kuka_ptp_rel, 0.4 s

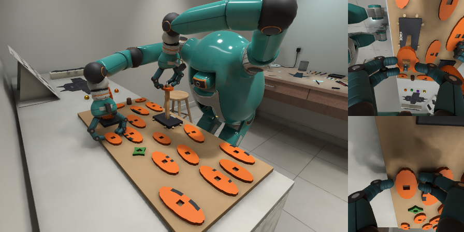R joints 112 25 -70 44 94 -82 -143, 648 20 820, -1 22 -98, -100 -8 -1, 46, tips 0 -32 130, 12 31 131, -12 31 131. L joints 140 64 -92 117 -57 68 76, 400 36 972, -7 -25 -96, 100 -3 -7, 30, tips 0 25 130, 12 -23 131, -12 -19 130. Torso joints 376. Base. Camera 853 632 1206, -57 -69 -44, -77 63 1

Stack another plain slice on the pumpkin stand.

R: GRIP(46.1)
L: PTP_REL {A1 -3.67, A2 -1.64, A3 -4.91, A4 2.64, A5 -6.35, A6 -6.93, A7 1.38}
L: GRIP(14.4)
